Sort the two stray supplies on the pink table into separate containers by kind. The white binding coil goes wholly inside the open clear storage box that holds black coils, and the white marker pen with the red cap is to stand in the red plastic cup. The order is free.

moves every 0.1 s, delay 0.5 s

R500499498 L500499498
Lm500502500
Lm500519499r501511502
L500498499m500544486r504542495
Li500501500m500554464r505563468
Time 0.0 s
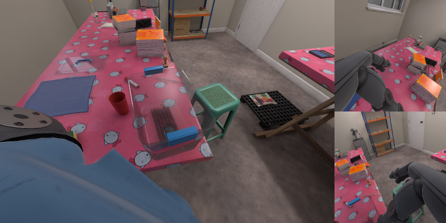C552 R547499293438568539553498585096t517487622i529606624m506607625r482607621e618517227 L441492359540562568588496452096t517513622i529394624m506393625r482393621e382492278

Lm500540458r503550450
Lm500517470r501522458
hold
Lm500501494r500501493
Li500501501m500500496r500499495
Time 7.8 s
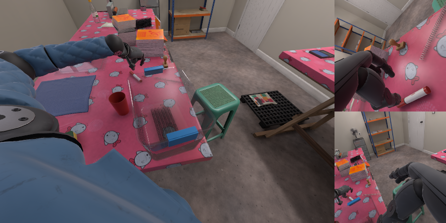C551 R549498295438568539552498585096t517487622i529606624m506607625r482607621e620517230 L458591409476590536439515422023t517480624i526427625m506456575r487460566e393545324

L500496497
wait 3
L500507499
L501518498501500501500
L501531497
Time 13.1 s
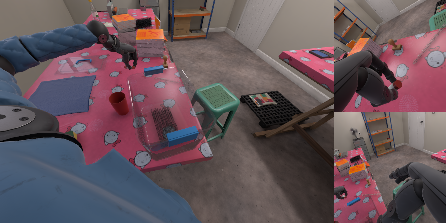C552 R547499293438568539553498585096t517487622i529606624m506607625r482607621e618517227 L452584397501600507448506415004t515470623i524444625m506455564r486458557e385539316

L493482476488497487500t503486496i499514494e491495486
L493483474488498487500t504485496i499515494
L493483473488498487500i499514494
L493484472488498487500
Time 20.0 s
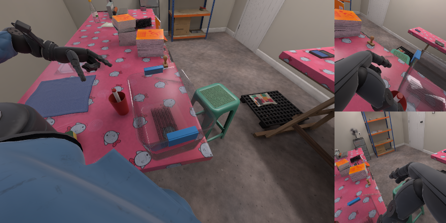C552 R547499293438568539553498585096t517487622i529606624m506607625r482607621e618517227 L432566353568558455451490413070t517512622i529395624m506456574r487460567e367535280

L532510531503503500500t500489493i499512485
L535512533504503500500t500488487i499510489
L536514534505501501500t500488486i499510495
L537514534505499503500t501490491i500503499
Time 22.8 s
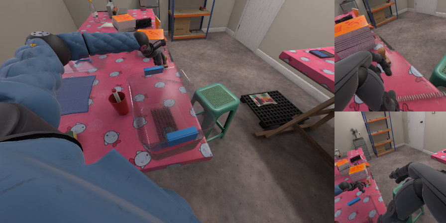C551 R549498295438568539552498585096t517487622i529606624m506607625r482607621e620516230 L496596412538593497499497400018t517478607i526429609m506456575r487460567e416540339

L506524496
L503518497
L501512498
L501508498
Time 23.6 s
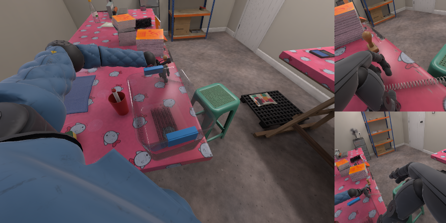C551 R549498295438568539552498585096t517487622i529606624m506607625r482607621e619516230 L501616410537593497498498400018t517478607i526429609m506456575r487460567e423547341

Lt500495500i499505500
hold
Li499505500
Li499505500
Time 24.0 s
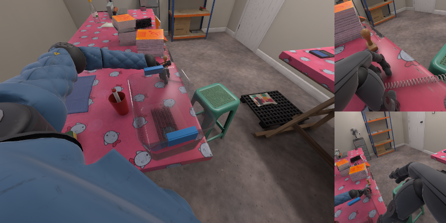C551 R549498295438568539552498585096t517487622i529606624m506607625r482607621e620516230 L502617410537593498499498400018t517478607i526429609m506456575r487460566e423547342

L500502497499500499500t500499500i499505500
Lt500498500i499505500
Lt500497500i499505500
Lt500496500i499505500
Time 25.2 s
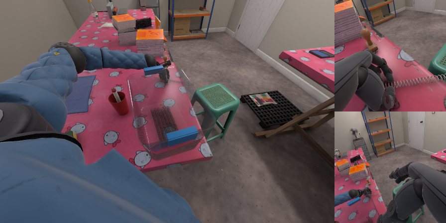C551 R549498295438568539552498585096t517487622i529606624m506607625r482607621e620516230 L502617410538593498499498400002t517470608i525446610m506456575r487460566e423547342

Lt501492497i500506497m500500497r500500497
hold
Lt501491497i499507497m500500497r500499498
L500496498
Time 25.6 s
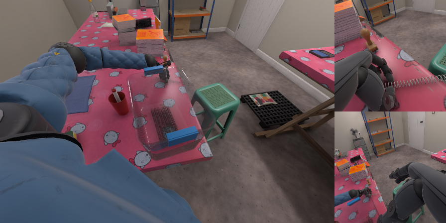C551 R549498295438568539552498585096t517487622i529606624m506607625r482607621e620516230 L502617410538593497498498400002t517470607i525446609m506456572r487459563e423547342

L500488498i499508496m500500497r500499498
L502476497t502492497i500507496m500500497r500499498
L503466495500501500500t502495498i500505497r500499498
L504457490499504500500i500504497m500499499e496482500
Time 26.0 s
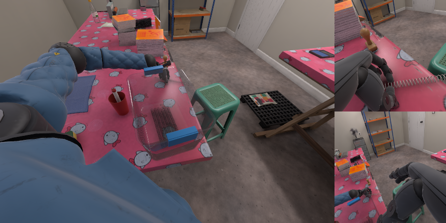C551 R549498295438568539552498585096t517487622i529606624m506607625r482607621e620516230 L502617410538592497498498400001t517469607i525446609m506456568r487459560e423547342

L505451485497507500500t501496498
L506449480495509500500t501495498m500500501r500500501
L506451475495510500500t501494498i500506497
L506454470495511501500m500500499r500500499
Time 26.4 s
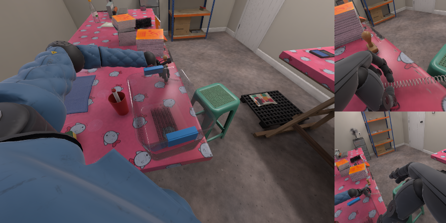C551 R549498295438568539552498585096t517487622i529606624m506607625r482607621e619516230 L503611409538592497498497400001t517469608i525446610m506456565r487458558e421544341

L505456467495513502500t501493497i499507496r500500499
L505460463495514503500t501492496i499508495e496485497
L503464460495514503500t502491496
L501469457495514504500
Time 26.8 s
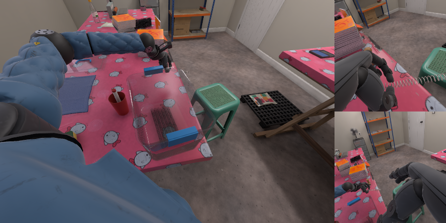C551 R549498295438568539552498585096t517487622i529606624m506607625r482607621e620516230 L505591402537592489488493401001t517469608i525446609m506456565r486457558e417536340

L500474456495515505500
L498479454495516506500
L497483453495516507500
L495488452495515507500
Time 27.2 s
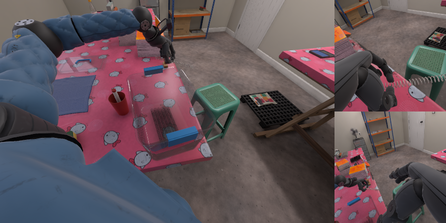C551 R549498295438568539552498585096t517487622i529606624m506607625r482607621e620516230 L507573387531592476470486406001t517469608i525446610m506455564r486457557e414530338

L494493452495515508500e502492500
L493497452495515508500e503492500
L493500452495515509500
L492504453496514509500
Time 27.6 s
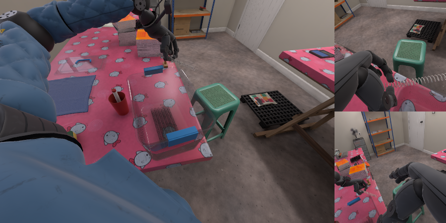C551 R549498295438568539552498585096t517487622i529606624m506607625r482607621e620516230 L505562365515592463449475417001t517469608i525446610m506455564r486457557e412527337

L493508456496513509500
L495508464496511508500
L497506473497508506500
L498504483498505504500t501493497i499507495
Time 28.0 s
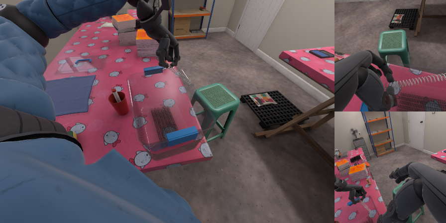C551 R549498295438568539552498585096t517487622i529606624m506607625r482607621e620516230 L502561344495590456436464432001t517469608i525446610m506455564r486457557e412525336

Lt501495498i499505497
Lt501496498
Lm500500501r500500501
L500499499
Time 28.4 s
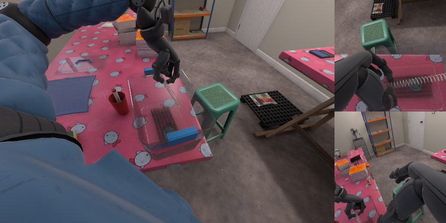C551 R549498295438568539552498585096t517487622i529606624m506607625r482607621e620517230 L499564330479586454431454444001t517469608i525446610m506455564r486457557e414524337

Lm500500502
hold
L500500499
hold
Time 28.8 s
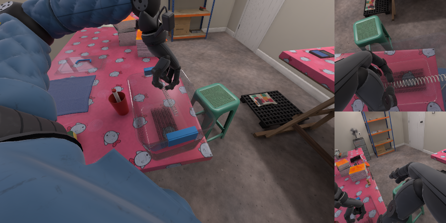C551 R549498295438568539552498585096t517487622i529606624m506607625r482607621e620517230 L498565327476585454431451447002t517469608i525446610m506455564r486457557e415524338

hold
hold
L499507498
L499517498
L498530498500500501500e499508501
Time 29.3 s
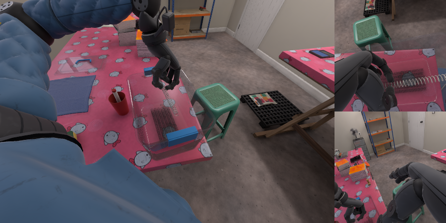C551 R549498295438568539552498585096t517487622i529606624m506607625r482607621e620516230 L498565327476585454431451447002t517469608i525446610m506455566r486457558e415525338

L498540498
L497547497
L497551497t502495498
L497551497501500500500t502494498i500506496m500500499
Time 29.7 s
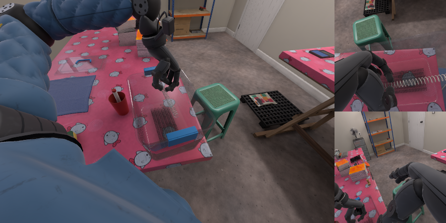C551 R549498295438568539552498585096t517487622i529606624m506607625r482607621e620517230 L498569327476585454431451447002t517469608i525446610m506455566r486457558e414526338

L497547497t502493498m500500498r500500499e503515502
L498538498t501492497i499507495
L499527498i499508495
L499518498i499507495
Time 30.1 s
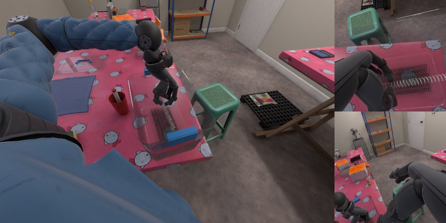C551 R549498295438568539552498585096t517487622i529606624m506607625r482607621e620517230 L497593327475585454431450447002t517469608i525446610m506455566r486457558e413533338

L498512498t501495498i499505497
L499506499t501496498
Lm500500501r500500501
hold
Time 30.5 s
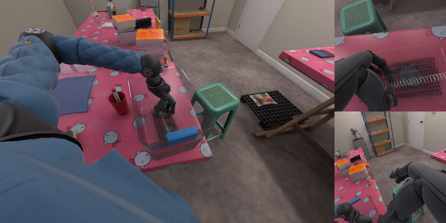C551 R549498295438568539552498585096t517487622i529606624m506607625r482607621e620516230 L496607326474585454431451447001t517469608i525446610m506455564r486457557e414538339

hold
hold
hold
L500497499
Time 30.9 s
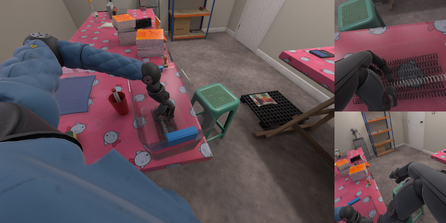C551 R549498295438568539552498585096t517487622i529606624m506607625r482607621e620516230 L496611326475585454431451447002t517469608i525446609m506455564r486457557e414540339

hold
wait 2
Lt501498500i500502499
Lt500501500i500501500
Li500499500
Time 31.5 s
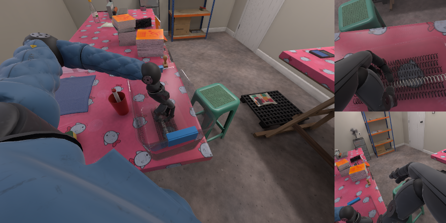C551 R549498295438568539552498585096t517487622i529606624m506607625r482607621e620516230 L496610326475585454431451447002t517469608i525446609m506455565r486457558e414540339

Lt500502500i500498500
Lt500502500i500497500
Lt500504500i501491500m500501504r500501504
Lt501501500m500500506r500502506
Lt501499500m500500506r500502506
L500495500t500498500m500500505r500501505
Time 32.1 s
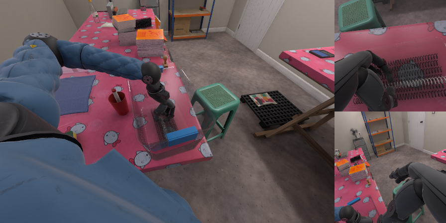C551 R549498295438568539552498585096t517487622i529606624m506607625r482607621e620516230 L496610326475585454431451447003t517470608i525445610m506455565r486457558e414540339

L500488500t500498500m500500504
L501477500i500500499
L501466499
L502455500
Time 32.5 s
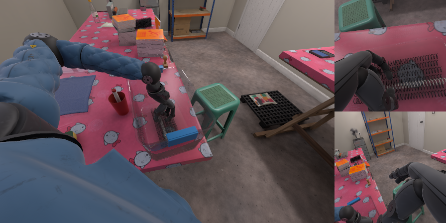C551 R549498295438568539552498585096t517487622i529606624m506607625r482607621e620516230 L496610326475585454431451447010t517473608i525437610m506456570r487459563e414540339

L502447500e504480500
L502443501e505478500
L503443501e505478500
L503445500t500507501i501494500
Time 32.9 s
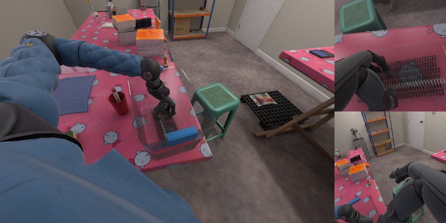C551 R549498295438568539552498585096t517487622i529606624m506607625r482607621e620516230 L496603326475585454431451447008t517470608i525437609m506456574r487460566e413537338

L502448500t500512500i501488500
L501457500t500516503i501484504
L501468500t500514508i501484510
L501480499t500510508
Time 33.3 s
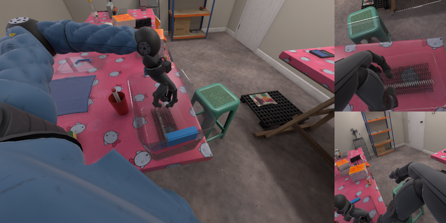C551 R549498295438568539552498585096t517487622i529606624m506607625r482607621e619516230 L497581327475585454431451446007t517470608i525437609m506456574r487460566e413528338

hold
L500498499t500503502
hold
hold
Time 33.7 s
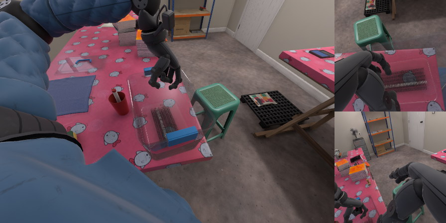C551 R549498295438568539552498585096t517487622i529606624m506607625r482607621e620517230 L498560328475585454431451447032t517486612i527419614m506456574r487460566e416522338

hold
hold
hold
hold
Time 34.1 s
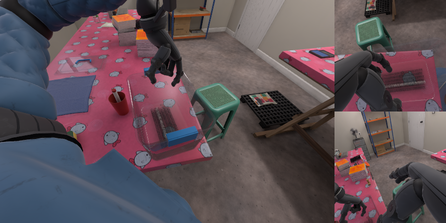C551 R549498295438568539552498585096t517487622i529606624m506607625r482607621e620516230 L498558327475585454431451447040t517492617i527414619m506456574r487460566e416521338

hold
hold
hold
hold
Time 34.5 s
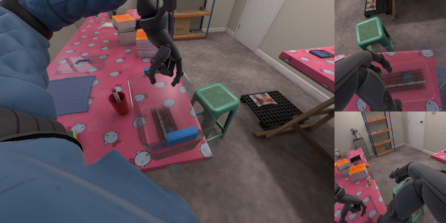C551 R549498295438568539552498585096t517487622i529606624m506607625r482607621e620516230 L498558327475585454431451447041t517492617i527414619m506456574r487460566e416521338

L500499499
hold
hold
hold
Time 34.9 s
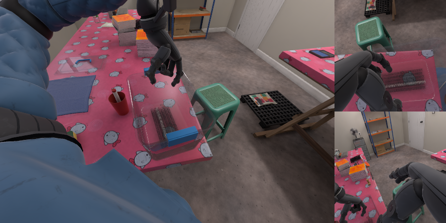C551 R549498295438568539552498585096t517487622i529606624m506607625r482607621e620516230 L498558327475585454431451447041t517492617i527414619m506456574r487460566e416521338

done
